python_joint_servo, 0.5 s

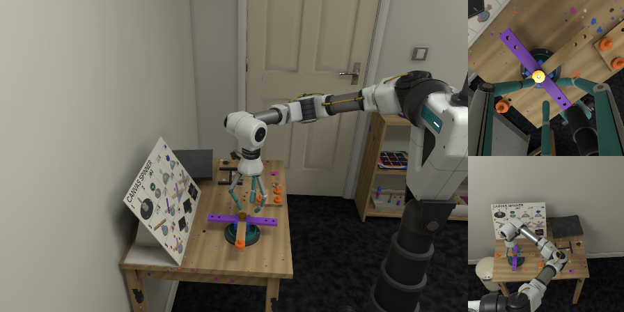R joints 62 36 -64 92 -113 99 30, 527 -115 131, 1 0 -100, -95 -32 -1, 50, tips 0 -31 199, 27 16 199, -27 16 199. Torso joints 437. Base. Camera 506 871 900, 6 -86 -50, -100 -7 0
arm.servo_j([1.080, 0.623, -1.112, 1.606, -1.978, 1.721, 0.531])
arm.gripper.move(0.050)
arm.move_thumb(0.000, -0.031, 0.199)
arm.move_index(0.027, 0.016, 0.199)
arm.move_middle(-0.027, 0.016, 0.199)
torso.move(0.437)
base.move(0.000, 0.000, 0.000)

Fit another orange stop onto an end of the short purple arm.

arm.servo_j([0.970, 0.932, -1.072, 1.691, -1.923, 1.599, 0.358])
arm.gripper.move(0.049)
